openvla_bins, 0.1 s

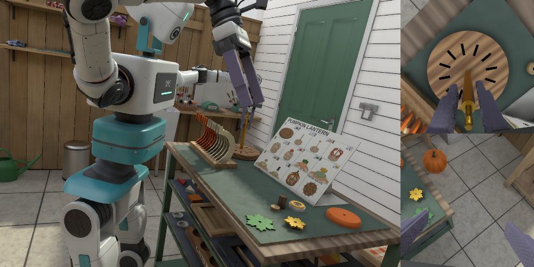R 120 -77 640, 32 95 3, -38 16 -91, 128. L 250 -38 1552, -16 96 24, 97 20 -15, 30. Base. Camera 459, 16 -96 -24

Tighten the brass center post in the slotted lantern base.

128 128 128 128 128 128 255 128 128 128 136 84 117 60 128 128 128
